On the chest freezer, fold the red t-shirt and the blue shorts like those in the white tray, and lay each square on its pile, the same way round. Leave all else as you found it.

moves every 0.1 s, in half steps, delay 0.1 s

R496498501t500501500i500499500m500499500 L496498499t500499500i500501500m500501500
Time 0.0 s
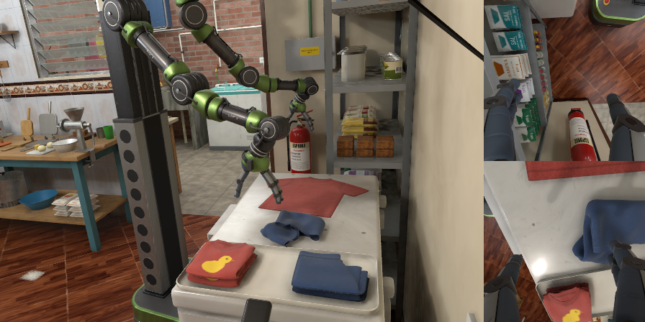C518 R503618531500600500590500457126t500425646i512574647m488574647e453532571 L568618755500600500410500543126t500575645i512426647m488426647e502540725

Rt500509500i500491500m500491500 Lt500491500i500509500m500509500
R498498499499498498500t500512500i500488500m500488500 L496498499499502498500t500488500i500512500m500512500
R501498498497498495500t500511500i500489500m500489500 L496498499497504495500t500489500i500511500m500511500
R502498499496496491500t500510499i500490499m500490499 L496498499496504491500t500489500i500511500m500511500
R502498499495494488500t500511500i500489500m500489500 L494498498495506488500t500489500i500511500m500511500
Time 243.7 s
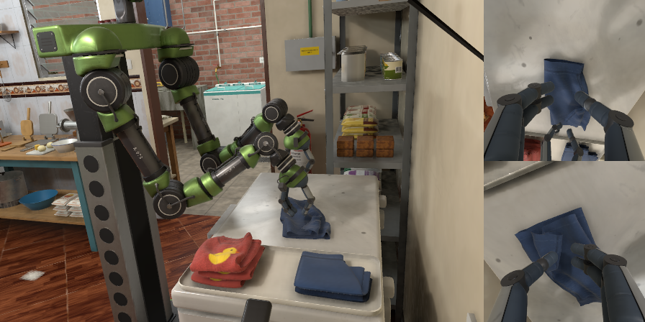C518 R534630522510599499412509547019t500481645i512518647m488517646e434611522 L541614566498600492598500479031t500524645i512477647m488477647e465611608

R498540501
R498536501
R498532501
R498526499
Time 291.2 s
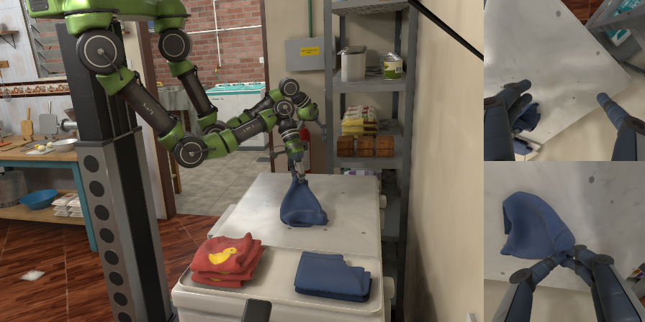C518 R541615556514598513483489598000t500491645i512506647m488505647e450576537 L562601623504599484596500529099t500559645i512442647m488443647e467586625

R503436482510490493500
R503436480510490493500
R503436480510490494500
R504438478510492494500
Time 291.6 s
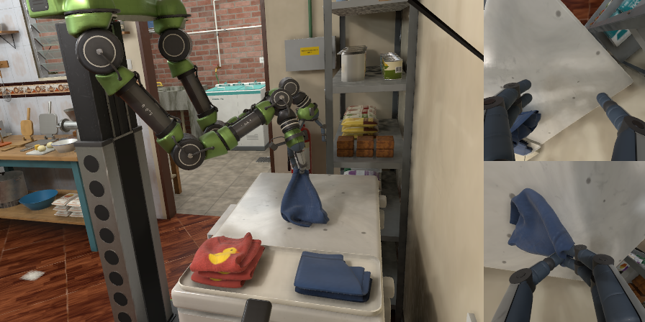C518 R542605554517596520477484596000t500491645i512506647m488505647e450577534 L562601623504599484596500529099t500559645i512442647m488443647e467586625

R503438480510490493500
R504438478508490492500
R504438478510490493500
R505438476510490494500
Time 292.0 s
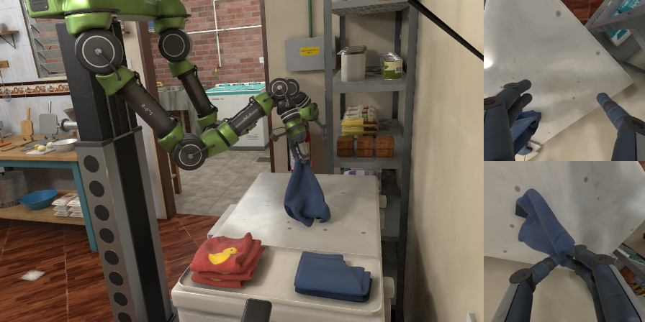C518 R543595550520595526471480594000t500491645i512506647m488505647e452576532 L563601623504599484596500529099t500559645i512442647m488443647e467586625

R505438474510490494500
R507438475510490493500
R508438473510492493500
R507440475510492493500
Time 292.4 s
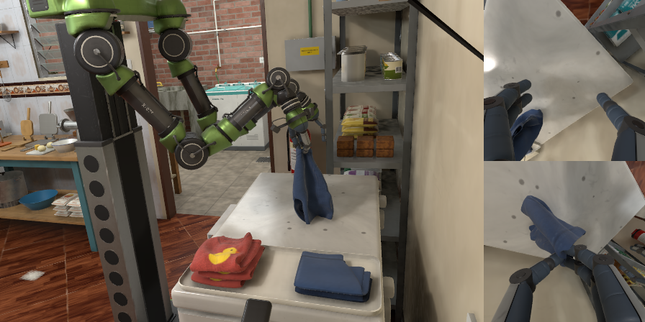C518 R544585547521592532465476591000t500491645i512506647m488505647e454575530 L562601623504599484596500529099t500559645i512442647m488443647e467586625

R505444476508492494500
R503450480507492496500
R503458482505494495500
R502466484505494497500
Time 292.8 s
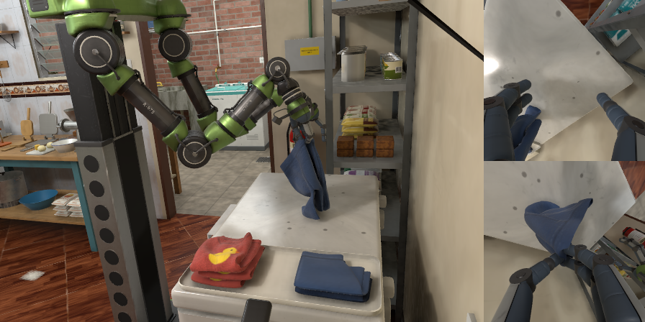C518 R546576543523590538460473588000t500491645i512506647m488505647e457573527 L562601623504599484596500529099t500559645i512442647m488443647e467586625

R501476488
R500484492502498499500
R499490496
hold
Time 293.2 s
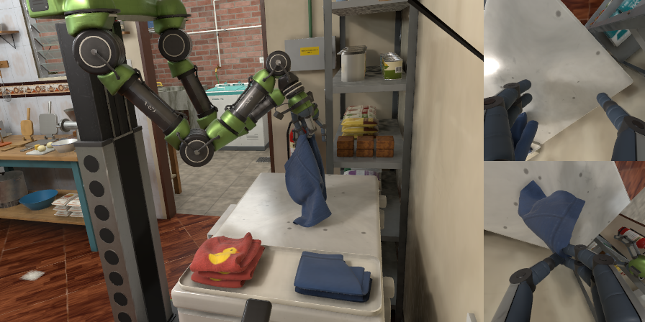C518 R546572541523589540458472586000t500491645i512506647m488505647e459572526 L562601623504599484596500529099t500559645i512442647m488443647e467586625

hold
hold
hold
hold
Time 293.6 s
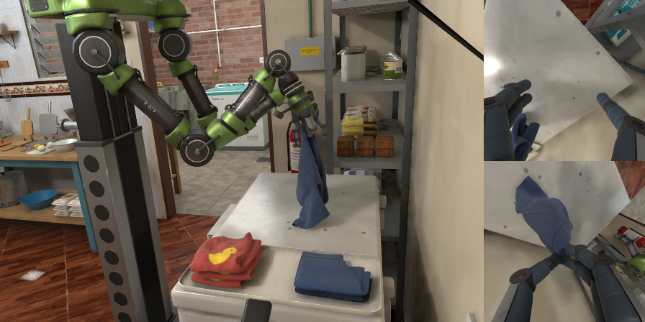C518 R547571541523588541458472586000t500491645i512506647m488505647e460572526 L562601623504599484596500529099t500559645i512442647m488443647e467586625

hold
hold
hold
hold
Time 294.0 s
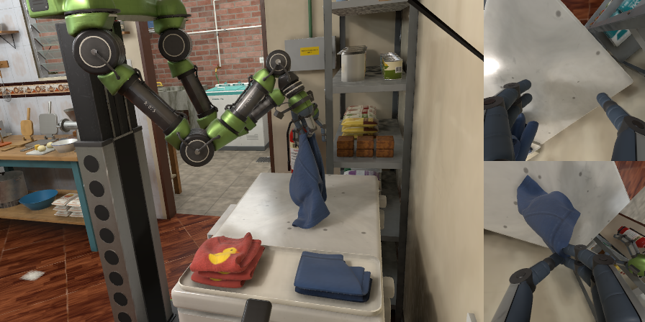C518 R547571541523588541458472586000t500491645i512506647m488505647e460572526 L562601623504599484596500529099t500559645i512442647m488443647e467586625

hold
hold
hold
hold
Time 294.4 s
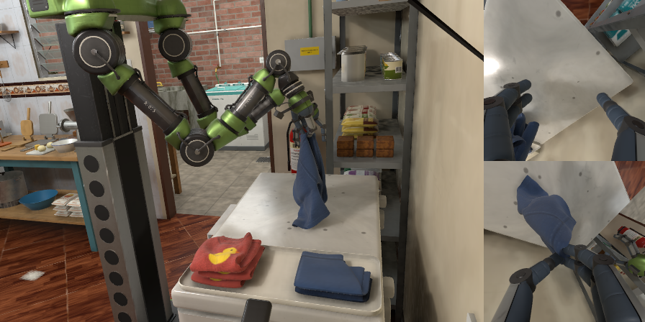C518 R547571541523588541458472586000t500491645i512506647m488505647e460572526 L562601623504599484596500529099t500559645i512442647m488443647e467586625

hold
hold
hold
hold
